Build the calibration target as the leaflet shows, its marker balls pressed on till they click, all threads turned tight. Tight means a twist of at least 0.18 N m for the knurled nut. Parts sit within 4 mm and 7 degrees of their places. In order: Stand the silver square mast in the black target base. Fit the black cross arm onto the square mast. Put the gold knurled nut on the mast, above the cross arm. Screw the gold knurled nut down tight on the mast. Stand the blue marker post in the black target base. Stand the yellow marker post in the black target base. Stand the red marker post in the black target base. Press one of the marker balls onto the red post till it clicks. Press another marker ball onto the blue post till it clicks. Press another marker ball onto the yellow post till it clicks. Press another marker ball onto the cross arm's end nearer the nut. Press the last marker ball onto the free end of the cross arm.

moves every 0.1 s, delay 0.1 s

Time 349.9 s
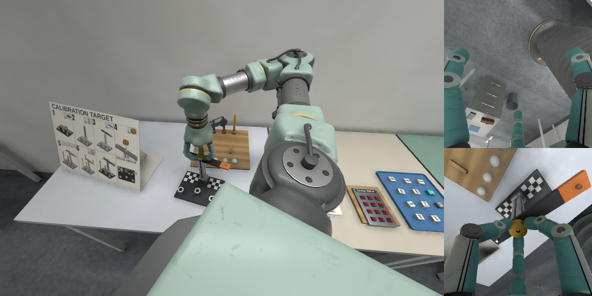C548 R483613345496600501497501400022t500481646i517509646m484510646e552549367 L394552216500600500552500585142t500582647i571459647m429459647e392518150 E441548

R501498499499537500500
R501498499499537500500m514489492
R501498499498537500500t500514494i481492490m515488491
R500498499498537501500t500515492i479491488m517487489
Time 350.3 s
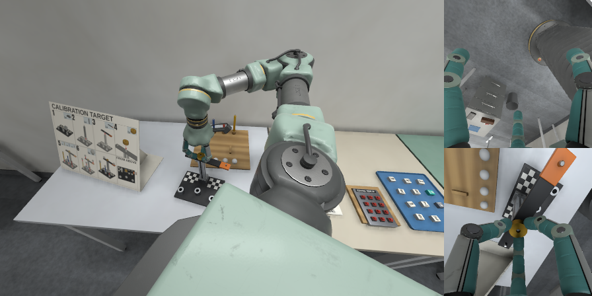C548 R483613345496600501459500409022t500482646i517509646m484510646e552550367 L394552216500600500552500585142t500582647i571459647m429459647e393518150 E441548

R501498499499538501500t500517491i477490486m519486487
R501498499499538501500
R501498499499538500500m518485488
R501498499499538500500i475492486m517484488
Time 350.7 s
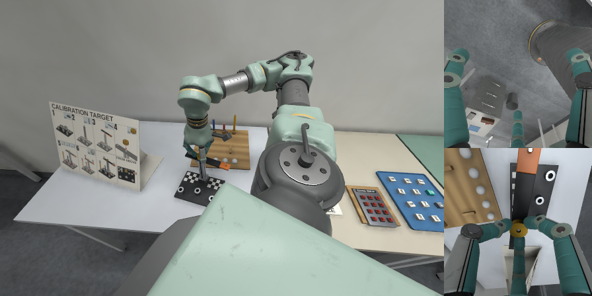C548 R483613345496600501427498432021t500482646i518507646m486512645e552550367 L394552216500600500552500585142t500582647i571459647m429459647e393518150 E441548

R501498499498538500500
R501498499499536501500t500516492i474494486m516482488e498499501
R501498498499530501500 Le498503503
R501498498499523501500i474495486m515480488
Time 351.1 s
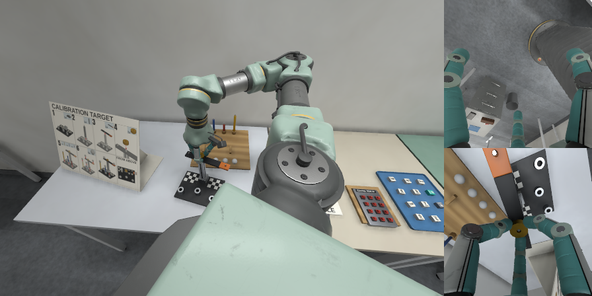C548 R483613345496600501407497464021t500482646i518506646m486513645e552551367 L394552216500600500552500585142t500582647i571459647m429459647e393518150 E441548

R501498498499518501500i476497488m516478487
R501498499499515500500
R501498500500514500500i477500489m516476486
R501498500500513500500i476502489m515474486
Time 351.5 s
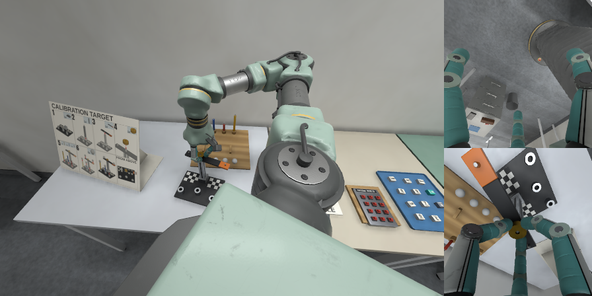C548 R483613345496600501402496483021t500482646i516504645m485515646e552551367 L394552216500600500552500585142t500582647i571459647m429459647e392518150 E441548

hold
Ri476503489m514472486
R501499499500498500500
Ri475505489m514471485
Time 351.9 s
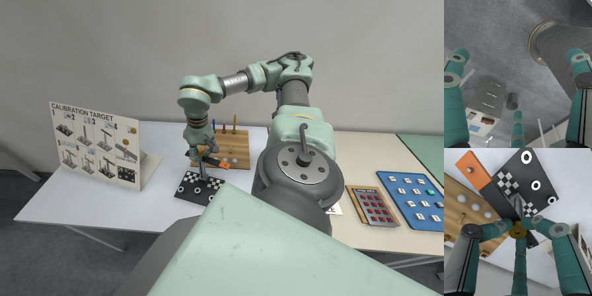C548 R483613345496600502400496491021t500482646i516504645m485515646e552551367 L394552216500600500552500585142t500582647i571459647m429459647e392518150 E441548

hold
hold
hold
R501498500t500509496i488498495m512486492
R501497500t500501500i499500500m501498500
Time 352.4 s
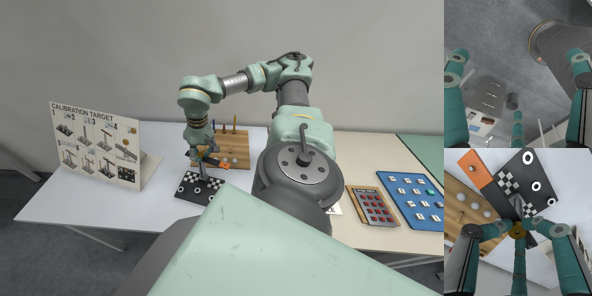C548 R483613345496600502401496488021t500482646i515506645m484514646e552551367 L394552216500600500552500585142t500582647i571459647m429459647e392518150 E441548

R501496500t500499500i501501500m499500500
R501494500t500497500i501502500m497500500
R500489502500499500500t500496499i502503499m496500499
R499485507500496500500t500493500i507506500m493502500
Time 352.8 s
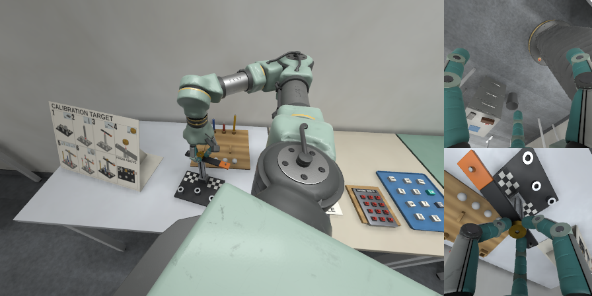C548 R483612345496600501401496488025t500480646i517506646m483516647e552551367 L394552216500600500552500585142t500582647i571459647m429459647e392518150 E441548

R497484520500495500500t500492500i508507500m492501500
R496487533500494499500i507507501m494500500
R494495547500494499500
R493502557500494499500m499499500
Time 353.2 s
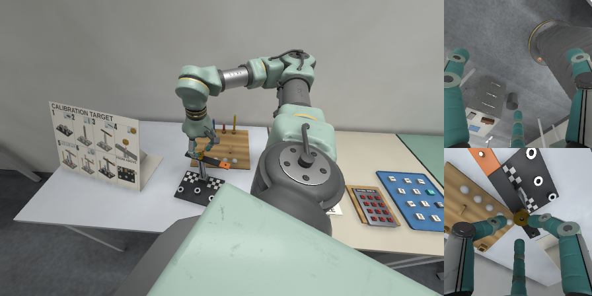C548 R482608350496600501401497484041t500472646i524512646m475516646e553550367 L394552216500600500552500585142t500582647i571459647m429459647e392518150 E441548

R493508563500494499500t500499501
R495512565500494499500
R498514565500493499500
R502515565500493500500
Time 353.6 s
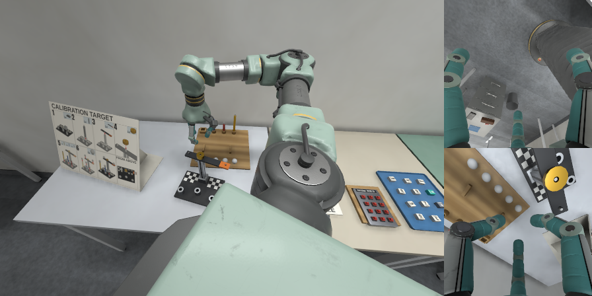C548 R480610368498600500403498478044t500470647i526514646m474516646e552550367 L394552216500600500552500585142t500582647i571459647m429459647e392518150 E441548

R506515565501493500500
R510514565501494500500
R515514564501494499500
R518515563501494499500e486500504
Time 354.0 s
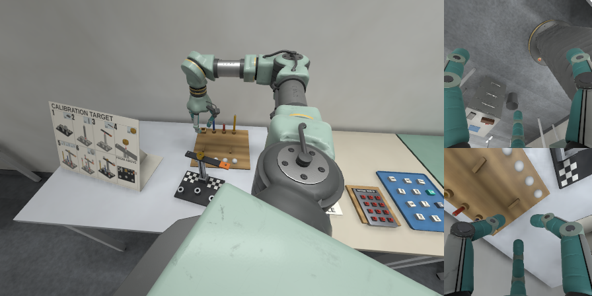C548 R481615389498600499404498471044t500470647i526514646m474516646e549551368 L394552216500600500552500585142t500582647i571459647m429459647e392518150 E441548

R521515562501494499500
R522516561501494500500
R521516554501494500500
R519517544501494500500
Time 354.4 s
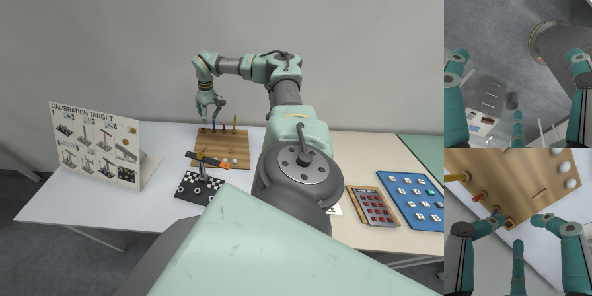C548 R486620408499600499406499465044t500470647i526514646m474516646e545552369 L394552216500600500552500585142t500582647i571459647m429459647e392518150 E441548

R514515532501493499500
R510513520501494499500
R505508510501495499500
hold
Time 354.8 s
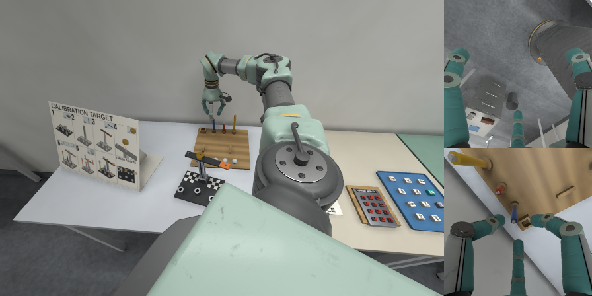C548 R491626420500600499409499458044t500470647i526514646m474516646e539554369 L394552216500600500552500585142t500582647i571459647m429459647e392518150 E441548

hold
hold
hold
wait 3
R499499498
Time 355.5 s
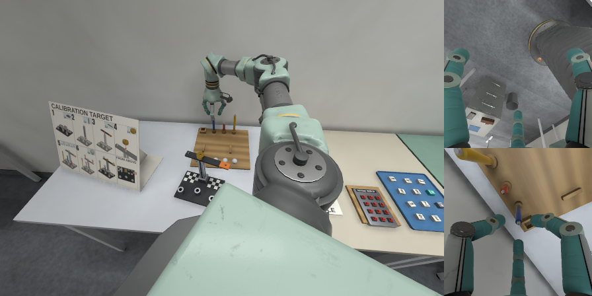C548 R492627422500600500410500456044t500470647i526514646m474516646e538554370 L394552216500600500552500585142t500582647i571459647m429459647e392518150 E441548

hold
hold
hold
R500503499t500505499i497499500m503498500
R500510499t500506499m503497500
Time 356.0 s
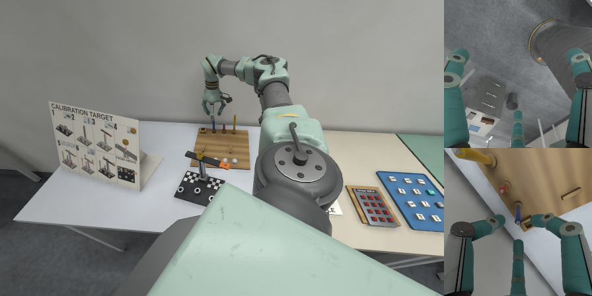C548 R492627422500600500410500456044t500470647i526514646m474516646e538554370 L394552216500600500552500585142t500582647i571459647m429459647e392518150 E441548

R500517499t500506500i496498501m504497501
R499521499t500504500i497498500m504497500
R500519500t500504500i496498500m504498500
R500514499t500505500i496497500m505497500
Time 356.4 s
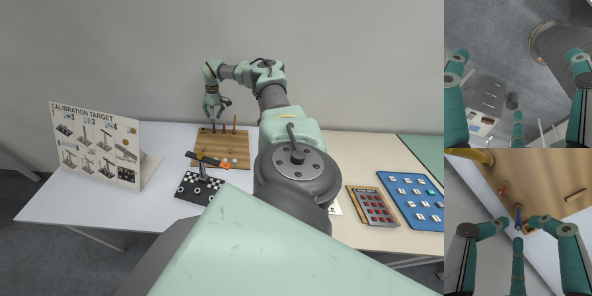C548 R491633422500600500410500456033t500477646i522513647m479512647e536556370 L394552216500600500552500585142t500582647i571459647m429459647e392518150 E441548

R500508499i496498500m505497500
Rt500504500i496498500m505497500
Rt500505500i496498500m505497500
Rt500505500i496498500m505497500
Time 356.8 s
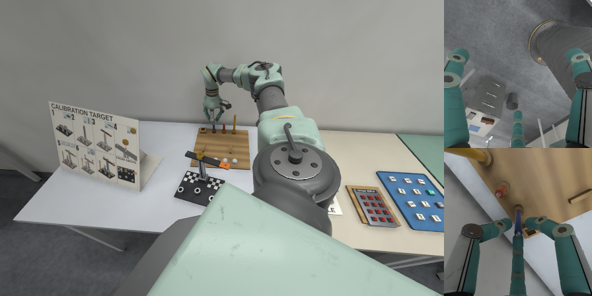C548 R491636422500600500410500456022t500482646i517510647m484509647e535558370 L394552216500600500552500585142t500582647i571459647m429459647e392518150 E441548

Rt500505500i496497500m505497500
Rt500505500i496497500m505497500
Rt500505500i496497500m505497500
Rt500505500i495498500m505497500
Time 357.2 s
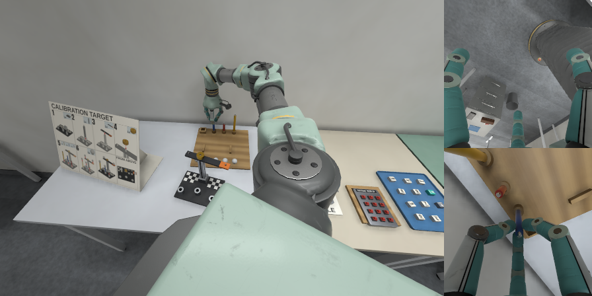C548 R491636422500600500410500456010t500488647i513507647m489506647e535558370 L394552216500600500552500585142t500582647i571459647m429459647e392518150 E441548

Rt500502499i496498498m504498498
R501498498t500506496i491495494m509495493
R501495498t500510494i486492491m514492490
R501490499t500510494
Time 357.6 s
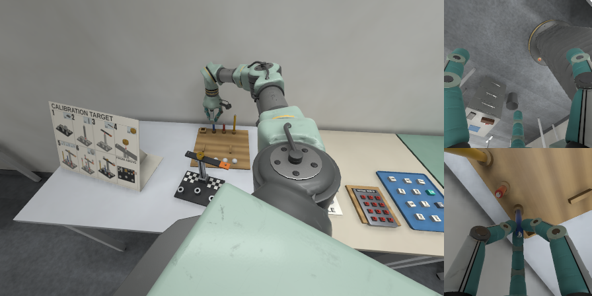C548 R491636422500600500410500456007t500490646i512507646m491505647e535558370 L394552216500600500552500585142t500582647i571459647m429459647e392518150 E441548

R501481499
R500474498
R497466493500501500500
R492462487500502500500
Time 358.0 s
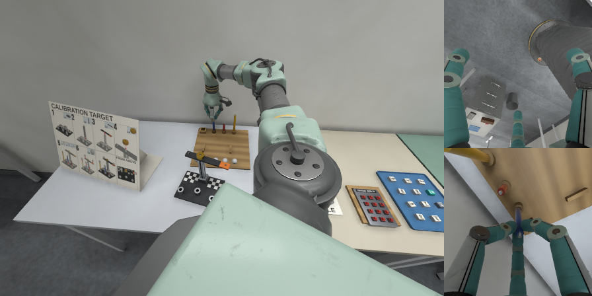C548 R491631422500600500410500456007t500490646i512507646m491505646e536557370 L394552216500600500552500585142t500582647i571459647m429459647e392518150 E441548

R483461474500503500500
R474463461500503500500
R467468449500503500500
R462474443500503500500
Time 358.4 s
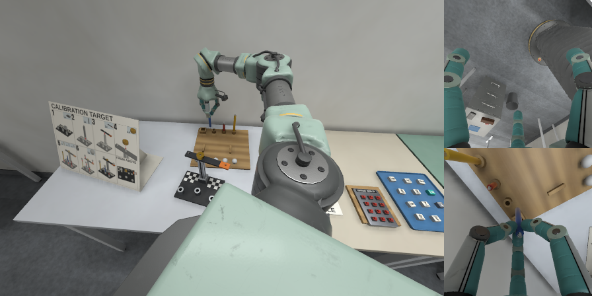C548 R486620414500600500409500459007t500490646i512507646m491505646e539552369 L394552216500600500552500585142t500582647i571459647m429459647e392518150 E441548

R460480440500503500500
R459483439500503500500
R459485438500503500500
R460485437500503500500e476495502
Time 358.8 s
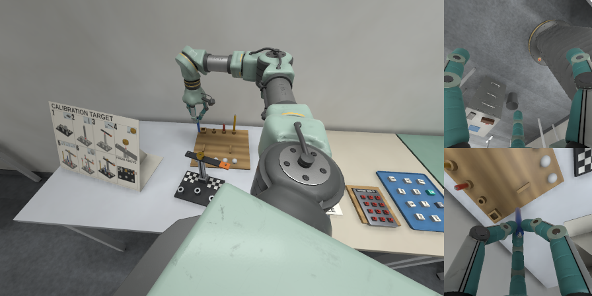C548 R473614397500600500408500462007t500490646i512507646m491505646e539550370 L394552216500600500552500585142t500582647i571459647m429459647e392518150 E441548

R462486435499503500500e473495502
R465485434499503500500e471495502
R470486432499503500500e471495501
R476485430500504500500
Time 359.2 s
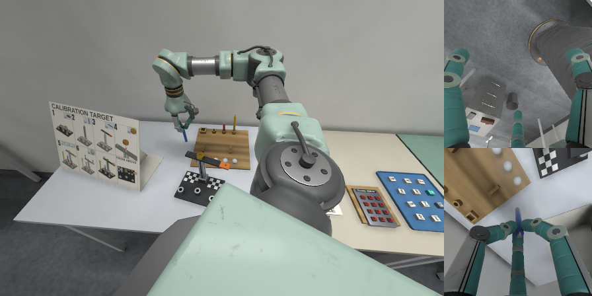C548 R461610377500600500406500465007t500490646i512507646m491505646e533549370 L394552216500600500552500585142t500582647i571459647m429459647e392518150 E441548

R487485428
R498485428500503501500
R515487432499503500500
R530490436499504500500
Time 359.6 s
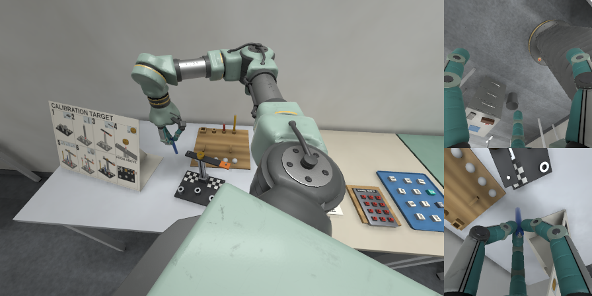C548 R457605356500600501405500468007t500490646i512507646m491505646e526547371 L395552216500600500552500585142t500582647i571459647m429459647e393518150 E441548

R543498442499504500500
R549509448m514494492
R546526457500503500500
R539541465500503500500
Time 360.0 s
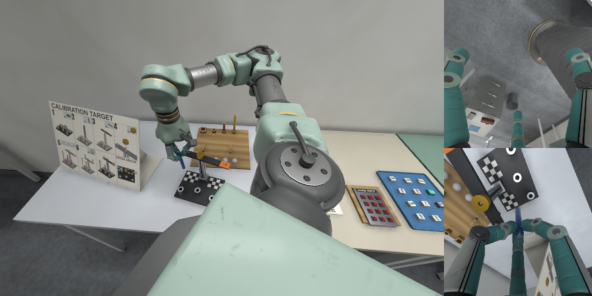C548 R469606338500600500404500471007t500490646i512507646m491505646e530548371 L394552216500600500552500585142t500582647i571459647m429459647e392518150 E441548

R527549476499503500500
R517548485499503500500e509535497
R509540492499503500500e505535496
R505530496500503500500e503531496
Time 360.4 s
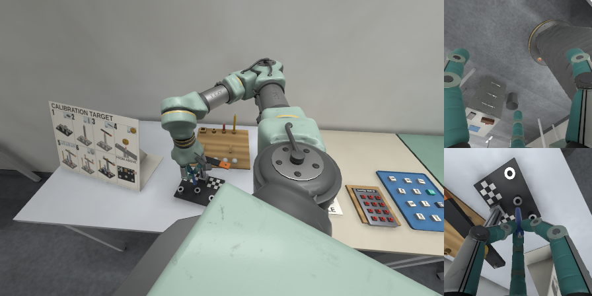C548 R477620331500600500403500475007t500490646i512507646m491505646e535556370 L394552216500600500552500585142t500582647i571459647m429459647e392518150 E441548

R503518498500503500500e502521497
hold
hold
hold
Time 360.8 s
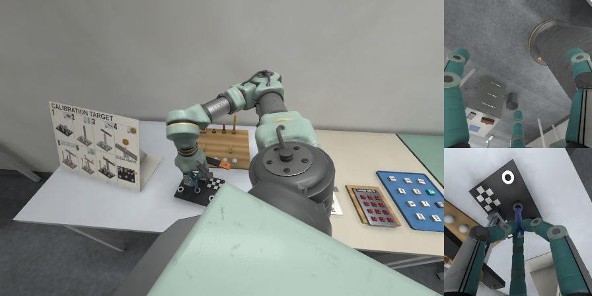C548 R478626330500600500403500477007t500490646i512507646m491505646e536564369 L394552216500600500552500585142t500582647i571459647m429459647e392518150 E441548

Ri486492491
hold
hold
hold
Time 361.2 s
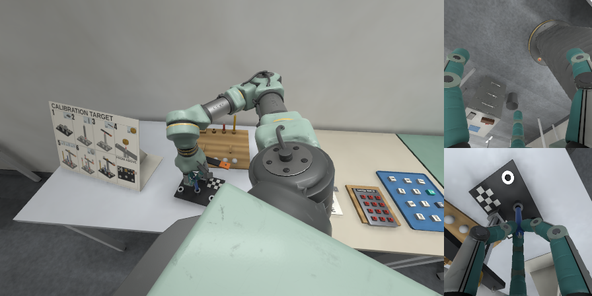C548 R478627330500600500403500478006t500490646i512507646m491505646e536564369 L394552216500600500552500585142t500582647i571459647m429459647e392518150 E441548

R501499499
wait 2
R501501500
R501503500
R502503501500501500500
R502502500
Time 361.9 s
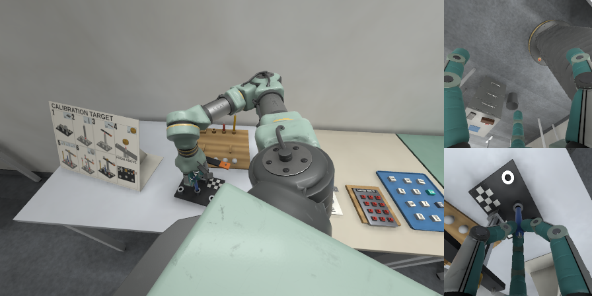C548 R478627330500600500403500477006t500490646i512507646m491505646e536565369 L394552216500600500552500585142t500582647i571459647m429459647e392518150 E441548

hold
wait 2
R500499499
R500501499
R500503499
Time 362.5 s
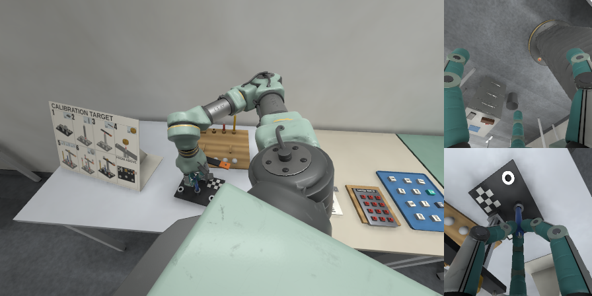C548 R478628330500600500402500478006t500490646i512507646m491505646e537565369 L394552216500600500552500585142t500582647i571459647m429459647e392518150 E441548

R500506499
R500507499
R500507499
R501506500e500508498
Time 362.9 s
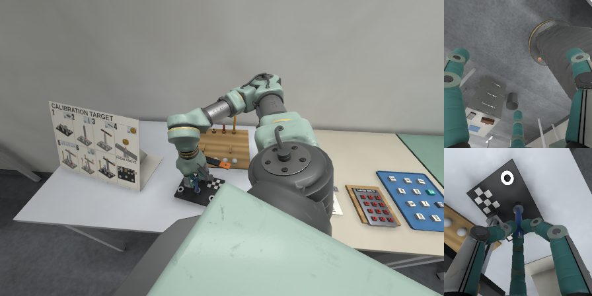C548 R478630330500600500402500478006t500490646i512507646m491505646e536566369 L394552216500600500552500585142t500582647i571459647m429459647e392518150 E441548

R501506500
R502507500
R501507499
R501507499
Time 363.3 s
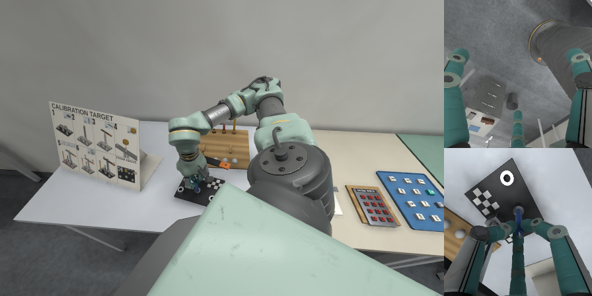C548 R478633330500600500402500478006t500490646i512507646m491505646e537568368 L394552216500600500552500585142t500582647i571459647m429459647e392518150 E441548

R501507499
R501507499
R501505500
hold
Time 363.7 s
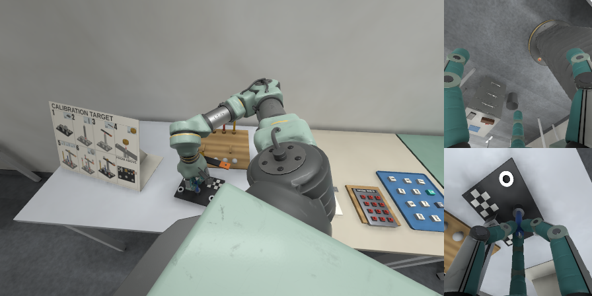C548 R478635330500600500402500478006t500490646i512507646m491505646e537569368 L394552216500600500552500585142t500582647i571459647m429459647e392518150 E441548

hold
R501500499
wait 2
R501499500t500505497i491495495m509496495
R501498500t500501499i498499499m502499499
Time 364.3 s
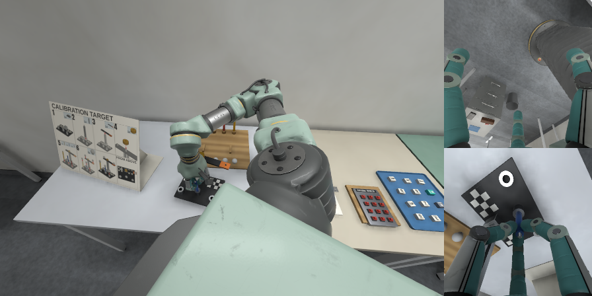C548 R478635330500600500402500478006t500490646i512506646m491505646e537570368 L394552216500600500552500585142t500582647i571459647m429459647e392518150 E441548

R501497501500501500500t500499500i501500500m499501500
R501494500t500498500i502501500m498501500
R501487500500500500500t500497500i503502500m497502500
R501478500500498500500t500494500i504503500m494503500
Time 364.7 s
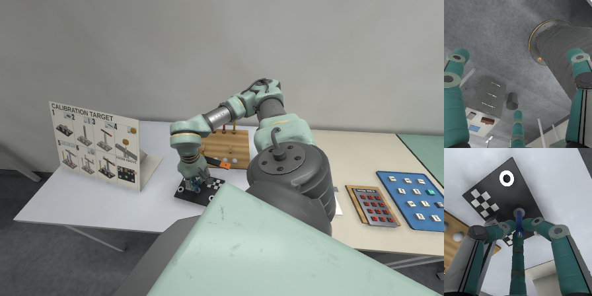C548 R478635330500600500402500479011t500488646i514507646m489506647e537569368 L394552216500600500552500585142t500582647i571459647m429459647e392518150 E441548

R501465501500497500500t500486500i511507500m488507500
R501453504500496500500i508505500m489506500
R501441509500496500500
R501434517500496500500t500496500
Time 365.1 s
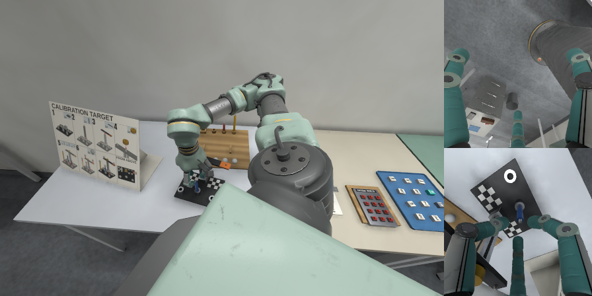C548 R478624331500600500403500476034t500475646i522513646m479512646e537565369 L394552216500600500552500585142t500582647i571459647m429459647e392518150 E441548

R502435529500497500500m498501500
R503441542500497500500t500499501
R504457555500497500500
R505473565500496500500
